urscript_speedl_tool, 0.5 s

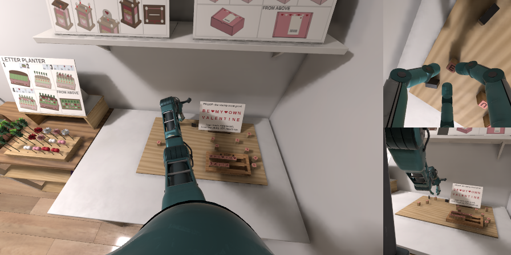R -93 643 624, 2 97 23, -8 24 -97, 30, tips 0 -22 153, 20 12 152, -22 13 153. Base. Camera 725, 0 76 64, 100 0 0

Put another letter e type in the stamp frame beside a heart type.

speedl(in_tool([-0.001, 0.000, 0.056, 0.02, 0.00, -0.02]), a=5)
rq_move(197)
set_thumb([0.000, -0.008, 0.000])
set_index([0.002, 0.002, 0.000])
set_middle([0.000, 0.000, 0.000])
set_base([0.000, 0.000, 0.000])
